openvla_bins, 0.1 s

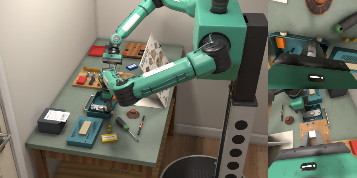R -137 -80 2135, -14 97 -18, -98 -11 17, 23. L -132 99 2037, 0 83 55, -21 54 -82, 26. Base. Camera 1245, 0 -83 -55

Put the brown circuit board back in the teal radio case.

128 128 128 128 128 128 0 128 121 124 128 128 128 60 128 128 128
